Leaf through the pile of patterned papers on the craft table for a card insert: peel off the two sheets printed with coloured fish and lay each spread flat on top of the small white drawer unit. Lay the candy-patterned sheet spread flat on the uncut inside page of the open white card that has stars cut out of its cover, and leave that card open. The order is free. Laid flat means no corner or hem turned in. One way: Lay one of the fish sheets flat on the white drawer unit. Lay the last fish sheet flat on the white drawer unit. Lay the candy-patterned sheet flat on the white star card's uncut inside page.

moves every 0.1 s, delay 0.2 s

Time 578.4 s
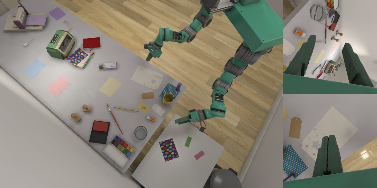C567 R505761429457586474449500586000e590761497 L551751312415549482452413490055e645776389

B527444518
B529441519
B531438520
B532436521
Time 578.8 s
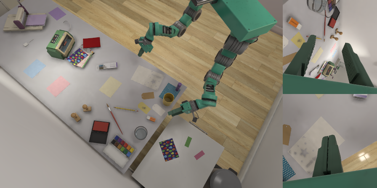C567 R489761440458586472445500583000e570761512 L541751326416549478452413488055e630776407

B533433522
B534432522
B534431523
B535430523
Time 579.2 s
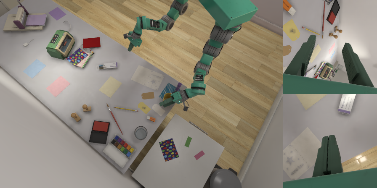C567 R472761450460586470440500580000e552761524 L530751339417549473453413485055e617776422

B535429523
B535429523
B535429523
B535431523
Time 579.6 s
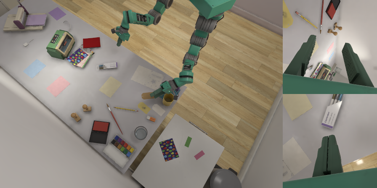C567 R449761462462586467435500576000e525761540 L515751354419549468454413482055e597776443

B534432522
B534432522
B533433522
B531436521
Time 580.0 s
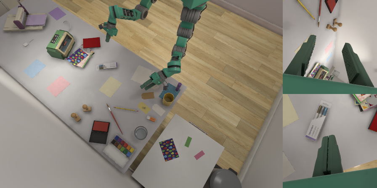C567 R427761471464586465430500572000e497761555 L499751368421549463456413479055e575776462

B530439520
B529442519
B528444518
L499500500500500501500 B526447517
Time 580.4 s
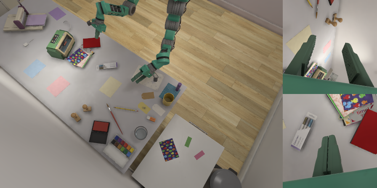C567 R406761479466586463426500568000e471761567 L484751381424549458457413477055e554776479

B524450516
B523453515
B520458514
B518462513
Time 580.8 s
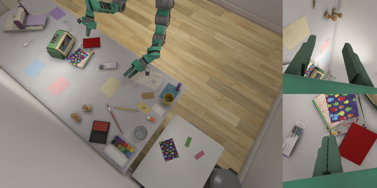C567 R386761485468586461423500564000e443761577 L469751391425548454459412474055e531776495

B516467511
B514471509
B512476508
B510480506
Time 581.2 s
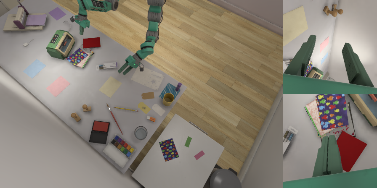C567 R376761487469586460421500561000e431761581 L462751396427548452460412473055e522776501

B507485505
B504490503
hold
hold
